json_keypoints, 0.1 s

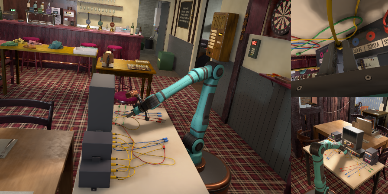R 608 -17 75, 51 -54 -67, 73 68 -1, 12. Camera 1056 1527 767, -32 -89 -32, -95 30 12
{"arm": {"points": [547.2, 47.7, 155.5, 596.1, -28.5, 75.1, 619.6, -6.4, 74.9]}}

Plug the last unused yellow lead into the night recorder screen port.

{"arm": {"points": [569.5, 66.6, 155.1, 639.5, 10.3, 74.9, 650.3, 27.4, 74.8]}}
